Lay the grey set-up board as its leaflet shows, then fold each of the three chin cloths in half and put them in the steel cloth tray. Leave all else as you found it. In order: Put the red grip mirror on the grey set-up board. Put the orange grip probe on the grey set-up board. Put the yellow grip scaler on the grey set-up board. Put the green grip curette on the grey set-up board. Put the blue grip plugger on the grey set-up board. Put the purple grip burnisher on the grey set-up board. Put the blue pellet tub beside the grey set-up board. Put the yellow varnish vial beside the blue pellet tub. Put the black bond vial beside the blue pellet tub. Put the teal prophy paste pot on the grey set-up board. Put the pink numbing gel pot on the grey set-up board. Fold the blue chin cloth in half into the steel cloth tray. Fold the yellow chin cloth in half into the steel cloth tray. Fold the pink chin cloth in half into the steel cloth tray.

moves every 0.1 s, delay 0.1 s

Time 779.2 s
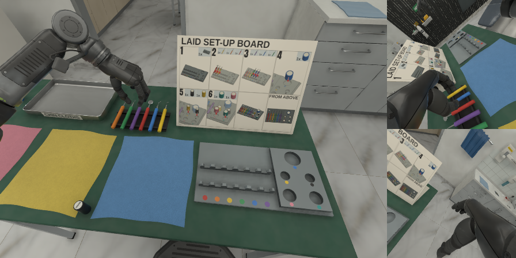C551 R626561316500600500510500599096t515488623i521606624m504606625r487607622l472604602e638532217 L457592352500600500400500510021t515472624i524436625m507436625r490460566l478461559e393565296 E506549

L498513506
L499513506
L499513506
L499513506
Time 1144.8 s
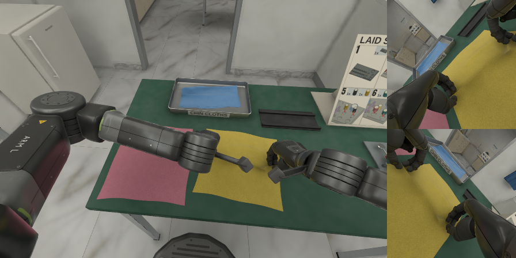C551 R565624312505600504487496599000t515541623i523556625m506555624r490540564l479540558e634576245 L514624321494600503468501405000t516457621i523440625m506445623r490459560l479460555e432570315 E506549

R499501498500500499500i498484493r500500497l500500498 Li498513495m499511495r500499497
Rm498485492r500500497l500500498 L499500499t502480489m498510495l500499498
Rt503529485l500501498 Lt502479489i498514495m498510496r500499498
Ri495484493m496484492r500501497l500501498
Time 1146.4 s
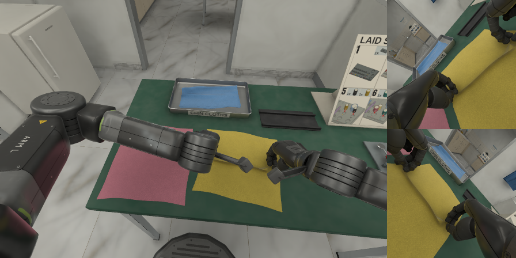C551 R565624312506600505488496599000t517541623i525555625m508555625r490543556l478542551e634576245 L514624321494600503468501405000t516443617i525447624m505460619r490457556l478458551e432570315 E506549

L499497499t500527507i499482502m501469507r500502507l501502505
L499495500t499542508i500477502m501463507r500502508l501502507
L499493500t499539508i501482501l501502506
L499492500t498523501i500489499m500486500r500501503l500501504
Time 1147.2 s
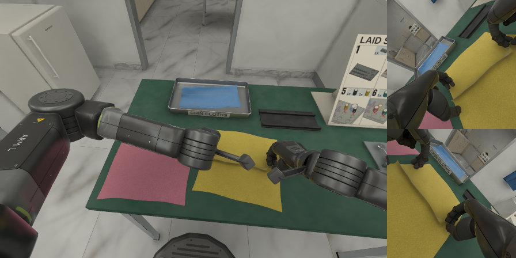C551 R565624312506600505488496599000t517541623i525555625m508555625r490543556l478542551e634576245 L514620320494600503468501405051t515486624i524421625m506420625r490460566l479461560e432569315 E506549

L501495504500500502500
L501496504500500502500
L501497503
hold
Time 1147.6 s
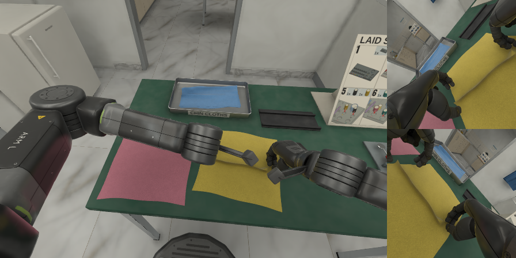C551 R565624312506600505488496599000t517541623i525555625m508555625r490543556l478542551e634576245 L515618322491600503468500405051t515487624i524421625m506420625r490459566l479461560e434567316 E506549

L500499501
hold
hold
hold
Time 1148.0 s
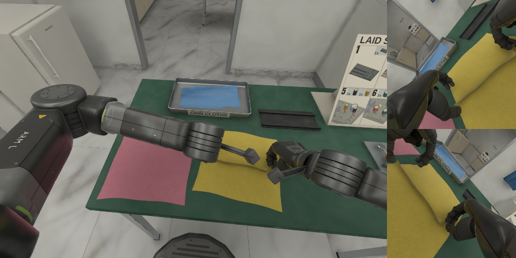C551 R565624312506600505488496599000t517541623i525555625m508555625r490543556l478542551e634576245 L515618323491600503468500405051t515487624i524421625m506420625r490459566l479461560e434567316 E506549

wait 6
Lt500494500i500505500m500505500
L499500500t500489500i500510500m500510500
L499501500t501491499i500504500m500504499r500500499l500500499
L499502500501500500500t500499500i500501500m500501500r500501500l501500500
L499503500t500498500i500503500m500503500
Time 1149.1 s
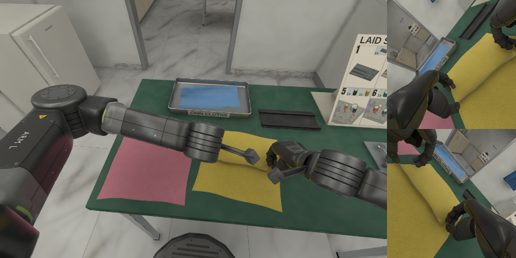C551 R565624312506600505488496599000t517541623i525555625m508555625r490543556l478542551e634576245 L515618323491600503468500405035t515477624i524427625m506427625r490460566l478461559e434567316 E506549

L499503499501500499500t501489498i499507499m500507499r500500499l500500499
L499502499t500499500i500502500m500501500r500499500l500499500
L499501500t500495499i500503499m500503499
L499501500t499504501i500499501m500499501r500500501l500500501
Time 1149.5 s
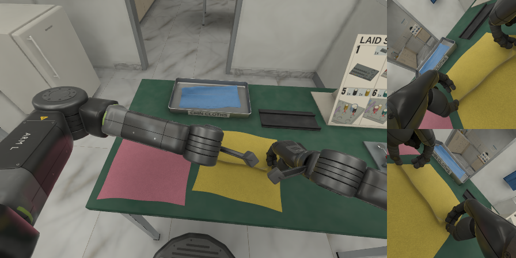C551 R565624312506600505488496599000t517541623i525555625m508555625r490543556l478542551e634576245 L515620323492600504468501405027t516473624i523431625m506431625r490460565l479461559e434568316 E506549

hold
L499500500500500499500
hold
hold
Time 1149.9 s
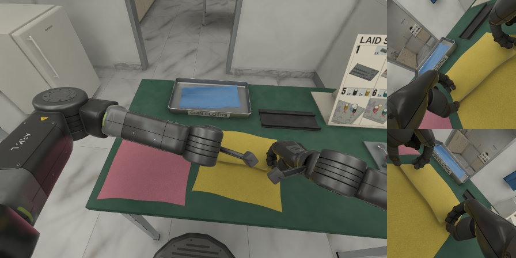C551 R565624312506600505488496599000t517541623i525555625m508555625r490543556l478542551e634576245 L515620323492600504468501405030t515475624i523431626m506431626r490460566l479461560e434568316 E506549

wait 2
L499501500
L499503500
L499504499
L499504499
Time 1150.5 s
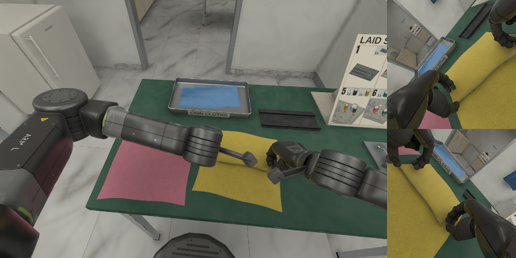C551 R565624312506600505488496599000t517541623i525555625m508555625r490543556l478542551e634576245 L515621323492600504468501405030t515475624i523431626m506431626r490460566l479461560e434569316 E506549

L499505499
L499504500
L499503500
L499502500
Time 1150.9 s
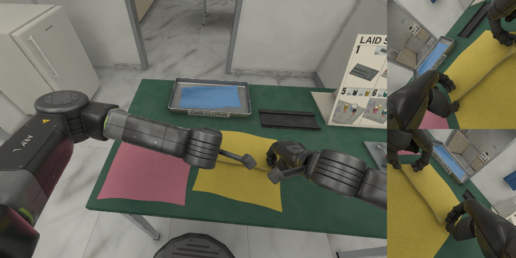C551 R565624312506600505488496599000t517541623i525555625m508555625r490543556l478542551e634576245 L516623323492600504468502405030t515475624i523431626m506431626r490460566l479461560e434570315 E506549

L499502499
hold
Li501499500
hold
Li501500499
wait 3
L498501499t501498501i500501501m500503500
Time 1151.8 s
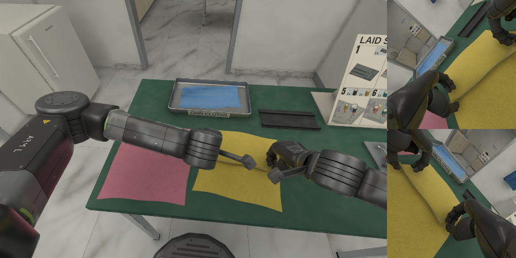C551 R565624312506600505488496599000t517541623i525555625m508555625r490543556l478542551e634576245 L516624323492600504468502405029t514475624i524431625m506431626r490460566l479461560e434571315 E506549

L498501498t501496501i500503501m500506500
L497501497t501495500i500504500
L497502496t500494500i499507500m500506500
L497502496t500494500i499506500m500506500
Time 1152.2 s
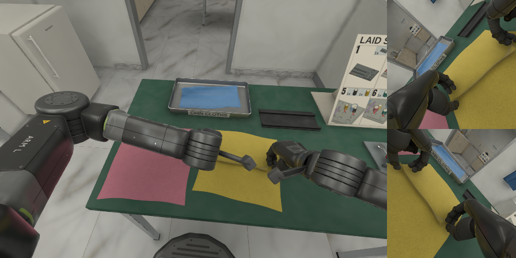C551 R565624312506600505488496599000t517541623i525555625m508555625r490543556l478542551e634576245 L515623322492600504468501405022t515471625i524434626m506436626r490460566l479461560e433571315 E506549

Lt500494500i500506500m500506500
L497502496t500494500i500503499m500506500
Lt500494500m500506500e501498501
L498502496t500494500m500506500
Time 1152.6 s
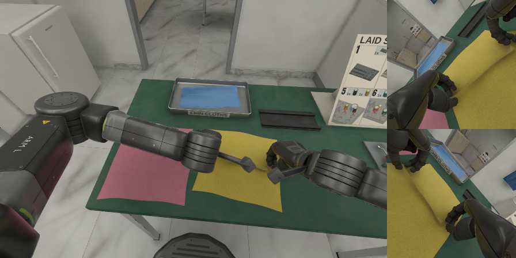C551 R565624312506600505488496599000t517541623i525555625m508555625r490543556l478542551e634576245 L515623321493600505468502405011t515464625i525433626m506444626r490460566l479461560e433571315 E506549

Lt500494499m500506499
Lt500492499m500506499
Lm500507499
Lm500503498
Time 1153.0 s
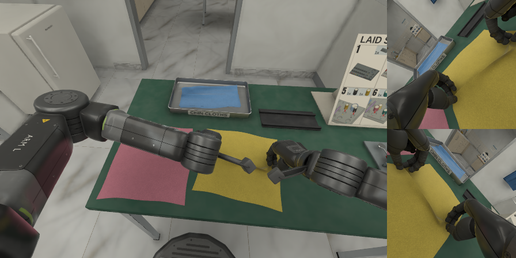C551 R565623312506600505488496599000t517541623i525555625m508555625r490543556l478542551e634576245 L515623321493600505468502405004t515460625i524436626m507447627r490460566l479461560e433570315 E506549

Lt501492497i499504499m499507496
Lt502479491i498510497m498513493r500500497l500500498
Lt504468483i498515494m498519489l501500497
Lt504471483i498514495m499518489r500500497
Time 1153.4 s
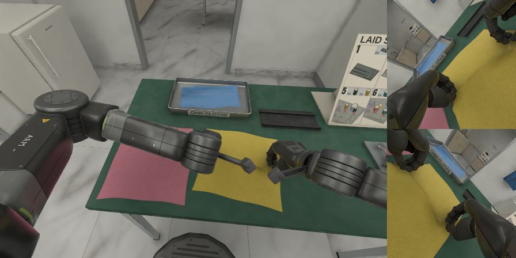C551 R565623312506600505488496599000t517541623i525555625m508555625r490543556l478542551e634576245 L515623321492600504468502405000t516450622i523442624m505452625r490460565l478461559e434570315 E506549

Lt503476485i498513495m499512492r500500497l501499497
Lt503478487m499507496r500500497
Lt503479487r500500497l500500498
Lr500500497l500500498
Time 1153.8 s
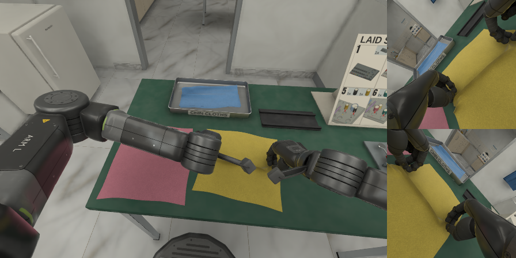C551 R565623312506600505488496599000t517541623i525555625m508555625r490543556l478542551e634576245 L515623321492600504468502405000t516446620i524441624m505460620r490460561l479460555e434570315 E506549

L499499500m499506496l500500498
L499498500r500499497l500499498
L499495499l500499498
L499492499
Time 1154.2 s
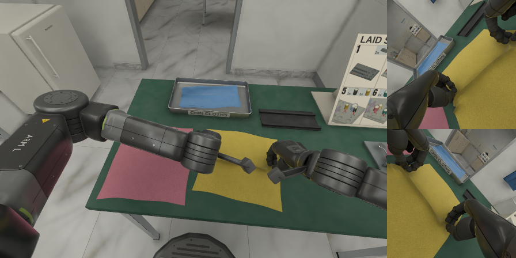C551 R565623312506600505488496599000t517541623i525555625m508555625r490543556l478542551e634576245 L515623321492600504468501405000t516446620i524441624m505460620r490459558l479460553e433570315 E506549

L499491500r500499499l500499499
L499491500l500499499
L499492500r499498499
L499493500
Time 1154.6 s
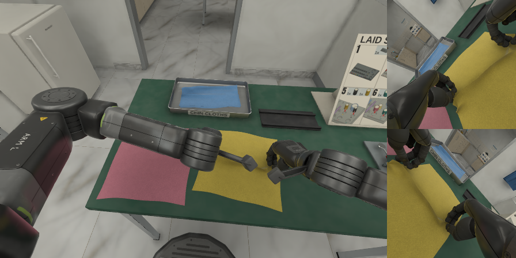C551 R565623312506600505488496599000t517541623i525555625m508555625r490543556l478542551e634576245 L515620320492600504468502405000t516446620i524441624m505460620r490458556l478458551e433568316 E506549

L499495500
L499497500
hold
Lt502481489i497512495m500503497r500499499l500500499
Lt501489494i498507498m500499500r500499498l500499498
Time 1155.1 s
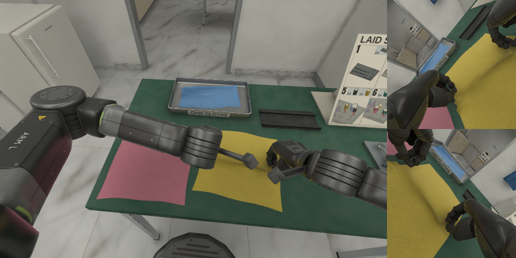C551 R565623312506600505488496599000t517541623i525555625m508555625r490543556l478542551e634576245 L515618321492600504468501405000t516446620i524441624m505460620r490457556l478458551e433568316 E506549

Lt500498498i499503499m500495501r500499498
Lt500502500i500501500m500494503
L500499499501500499500t499509501i500499500m500489504r500501501l500501501
L500499499501500498500t498520503i501494501m500485504r500504505l501502504
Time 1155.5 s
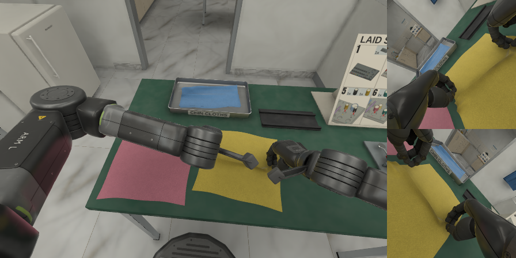C551 R565623312506600505488496599000t517541623i525555625m508555625r490543556l478542551e634576245 L515618321492600504468501405000t516447620i524439625m505458620r490456554l478457549e433568316 E506549

L501499499501501496500t497526504i501492501m500475505r500503511l501503510
L501498500501501495500t497523503m500481503
L500498500501500496500i500497500m500489501
L500499500m501496500r500500502
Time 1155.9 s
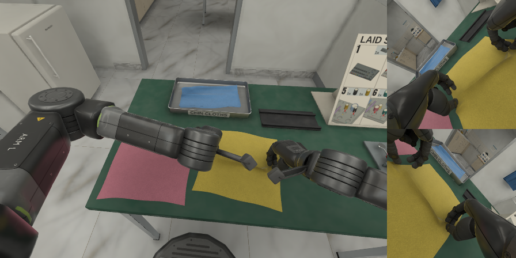C551 R565623312506600505488496599000t517541623i525555625m508555625r490543556l478542551e634576245 L515618321497600506467504406023t514471624i525432626m505435625r490460564l478461558e432568315 E506549

L500499500501500499500m501499500
Lt501500500r500500501
Li499500500
Lt501499501
